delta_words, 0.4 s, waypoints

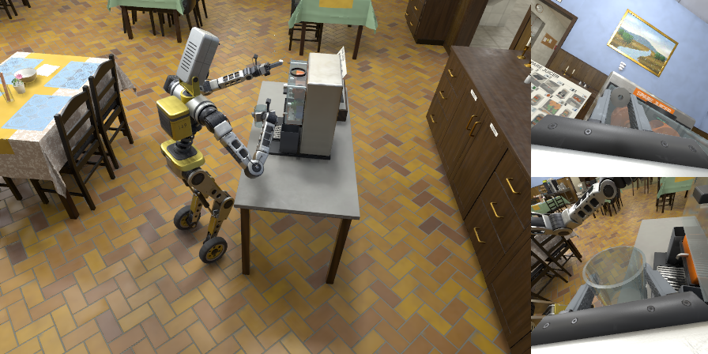R 4 1194 1795, -25 41 88, 96 -1 28, 78. L 118 1039 2107, 93 -36 2, -10 -31 -95, 31. Base. Camera 1487, 2 69 73, 100 -3 0

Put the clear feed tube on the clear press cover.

R near 1 tipaway 0 close 9 L right 10 near 2 tipaway 0 close 31 B500500500
